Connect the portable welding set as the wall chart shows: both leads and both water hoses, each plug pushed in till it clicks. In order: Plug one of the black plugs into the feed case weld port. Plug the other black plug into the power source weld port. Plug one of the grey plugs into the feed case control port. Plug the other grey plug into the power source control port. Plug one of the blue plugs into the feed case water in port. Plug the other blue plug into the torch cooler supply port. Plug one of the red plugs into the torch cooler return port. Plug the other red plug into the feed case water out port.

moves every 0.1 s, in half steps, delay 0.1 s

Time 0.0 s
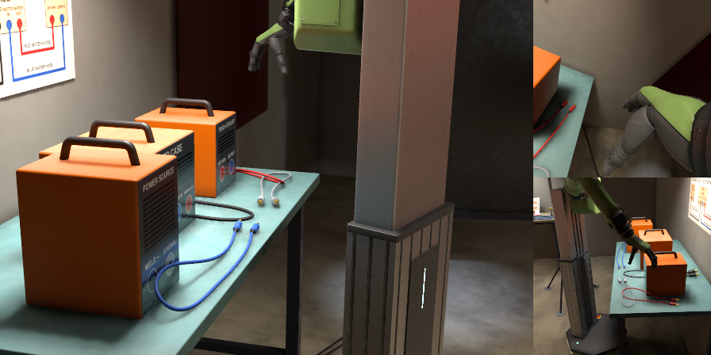C516 R503574813500600500421500561096t515488623i521606624m504606625r487607622e559474764

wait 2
Ri501500500r500489501
Ri502500500m501500500r500458494
Rm502500500r502437467
Rm502500500r503452448
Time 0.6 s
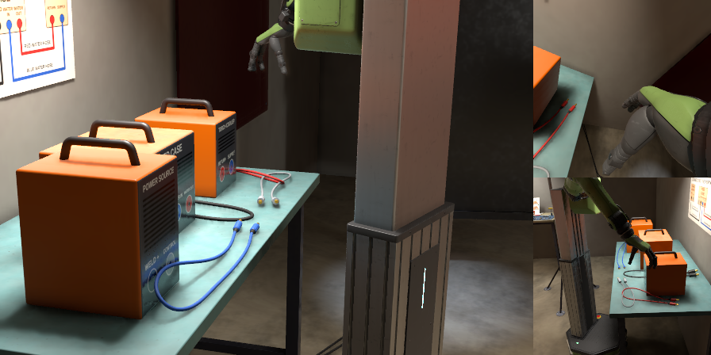C516 R503574813500600500421500561096t515488623i523605624m505606625r487574619e559474764

Ri501500500r502481459
Rr501497481
Rr500499493
Rt500501500i500499500m500499500r500500495
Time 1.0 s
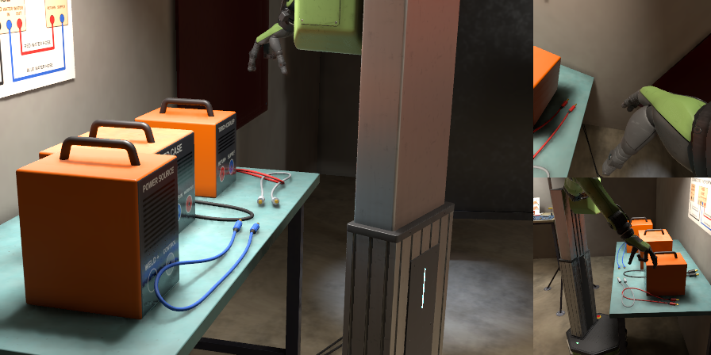C516 R503574813500600500421500561096t515488623i524605624m506606625r490540570e559474764

R515504503499508504500t500509501i500488501m500491500
R541510509497520513500t500511501i500485501m500488500
R567514516497532523500t500514501i500487500m500488500
R582518517496540529500t500512500i500489500m500488500
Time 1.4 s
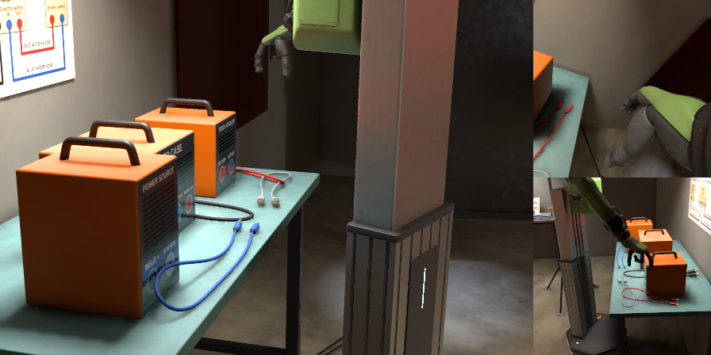C516 R508575815494600499427496568081t515498624i524592625m506596625r490540566e564475765

R582520517495544534500t500512500i500488500m500488500
R573520517497544533500t500513500i500488500m500488500
R563520515499546531500t500511500i500495500m500489500
R556522514499546531500t500503500i500497500m500495500
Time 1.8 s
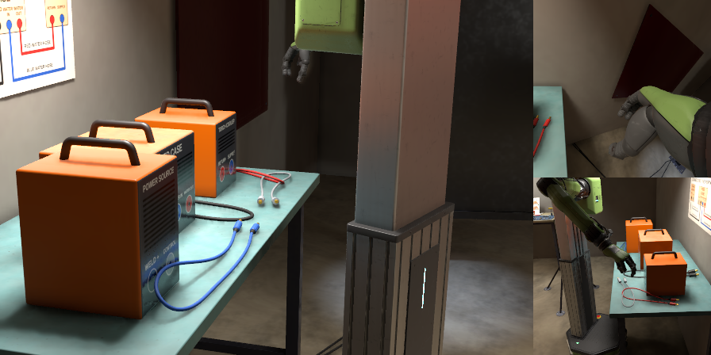C516 R525580819468595504459482589047t515515624i524577625m506579625r490540566e594491761

R552522515499546531500t500502500i500498500m500496500
R549524516499546531500t500502500i500497500
R539524512498542527500t501512498i500493499m500494498r500500498
R528520508498534519500t500504500i500498500m500498500r500500499
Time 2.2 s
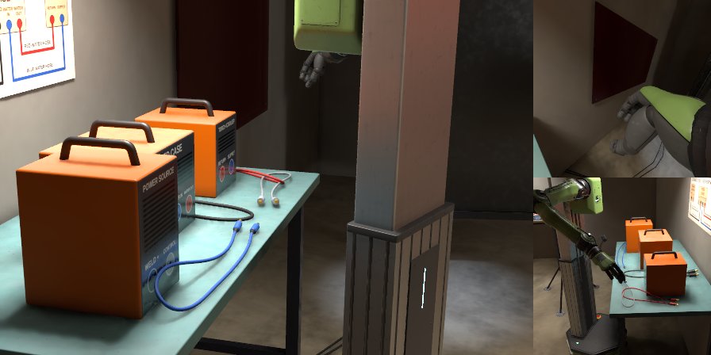C516 R535585823451586516494479598038t515520624i524573625m506574625r490540566e609510753

R513512505500520510500t500498500i500502500m500501500r500500501
R502504502501508504500r500500501
hold
hold
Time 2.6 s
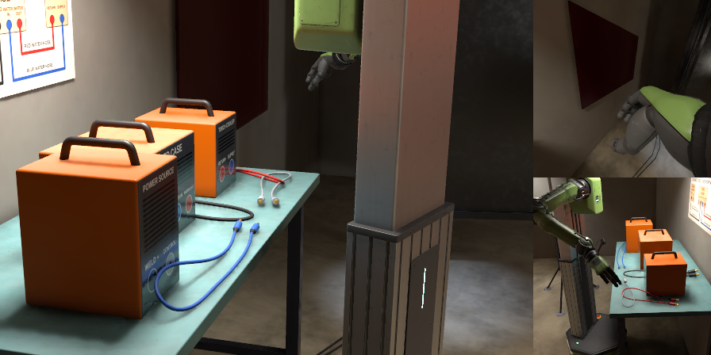C516 R536586823448583521505479598040t515519624i524574625m506575625r490540566e611515751

hold
B500500502
B500500508
B500500518
B500500527
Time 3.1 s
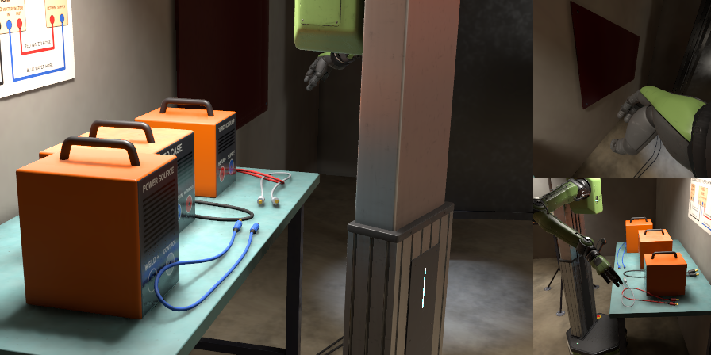C516 R534586823448583520503479598041t515519624i524575625m506575625r490540566e610515751

B500500536
R498500498 B500500544
B500500551
R498500498 B500500558
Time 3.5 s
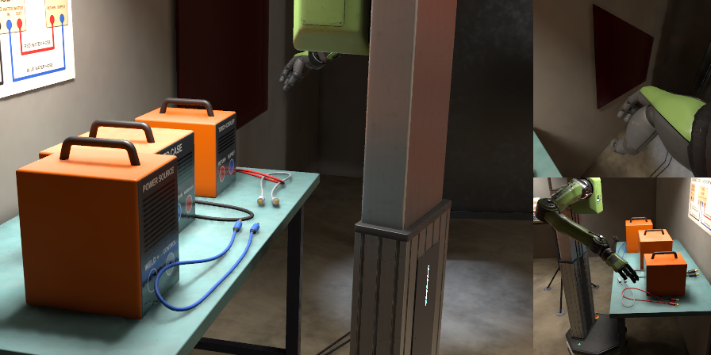C516 R510586820446583513490479597041t515519624i524575625m506575625r490540566e594515759

B500500564
R498498498 B500500570
B500500574
B500500578
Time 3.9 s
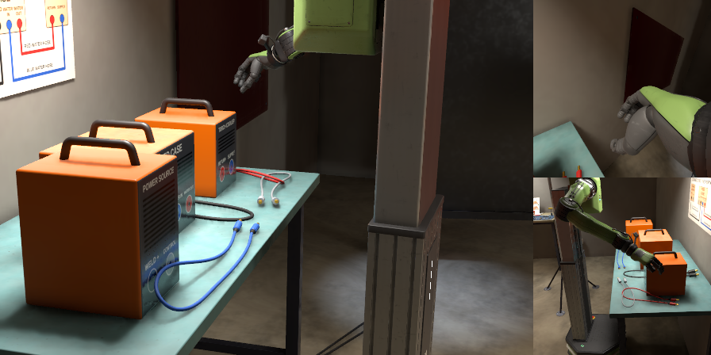C516 R479586810445583503474479594041t515519624i524575625m506575625r490540566e576515764

R498500498 B500500582
B500500585
B500500585
B500500586
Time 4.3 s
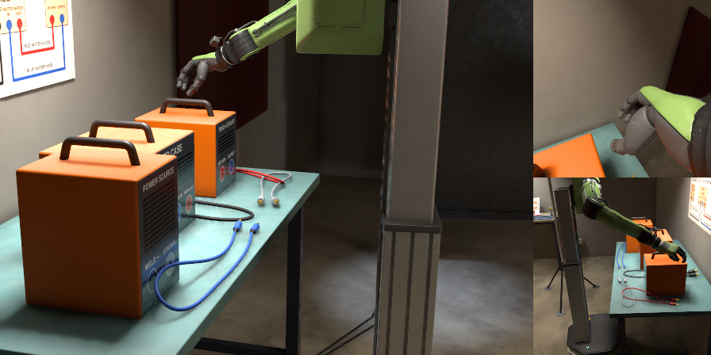C516 R440586789445583490452479585041t515519624i524575625m506575625r490540566e546515767

B500500585
B500500582
B500500579
B500500576
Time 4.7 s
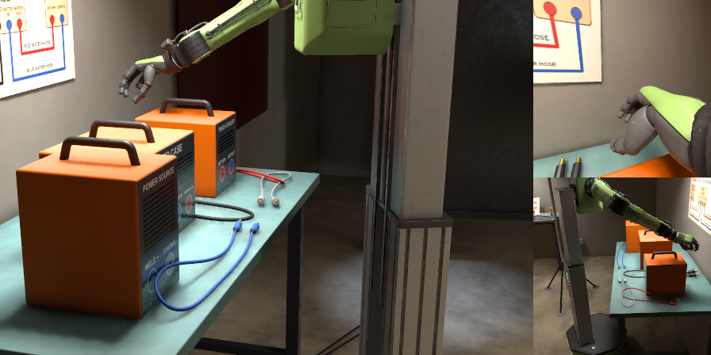C516 R407586758450583477433479571041t515519624i524575625m506575625r490540566e515515763

B500500572
B500500566
R500500500 B500500560
B500500554
